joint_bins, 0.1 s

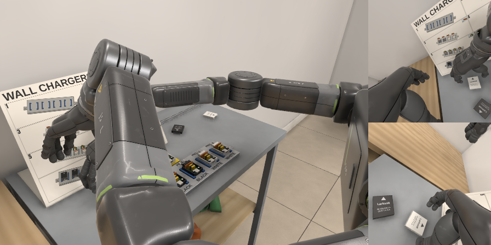R joints 97 -4 -87 43 101 -57 -22, 625 131 53, 0 0 -100, 42 91 0, 67, tips 15 6 124, 24 88 125, 6 88 125, -10 40 67, -22 39 60. L joints 115 50 -85 98 76 -82 48, 567 239 208, 0 0 -100, -100 0 0, 96, tips 15 12 123, 21 -106 124, 4 -106 125, -13 -107 122, -28 -104 102. Torso joints 209. Base. Camera 232 551 525, 36 -80 -48, -91 -42 3

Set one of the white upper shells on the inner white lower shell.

128 128 128 128 128 128 128 171 128 130 128 128 127 128 128 126 128 128 128 128 128 128 128 128 128 128 128 128 128 128 255 128 128 128 128 128 128 128 128 128 128 128 128 128 128 128 128 128 128 128
